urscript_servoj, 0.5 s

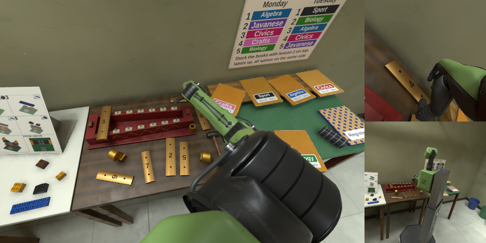R joints 13 39 74 -52 33, 534 -562 48, 4 -34 -94, 82 -53 22, 30, tips 16 16 107, 16 78 107, 6 43 74, -10 40 66. Torso joints 683. Base. Head -46 53. Camera 102 -54 690, 42 -43 -80, -72 -70 0
servoj([0.2227, 0.6845, 1.2849, -0.9031, 0.5710])
rq_move(176)
set_thumb([0.016, 0.016, 0.107])
set_index([0.016, 0.078, 0.107])
set_middle([0.006, 0.043, 0.074])
set_ring([-0.010, 0.040, 0.066])
set_torso([0.683])
set_base([0.000, 0.000, 0.0000])
set_head([-0.8009, 0.9206])

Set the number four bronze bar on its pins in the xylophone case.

servoj([0.5396, 0.5746, 0.8949, -1.0025, 0.4669])
rq_move(177)
set_base([0.000, 0.000, -0.0001])
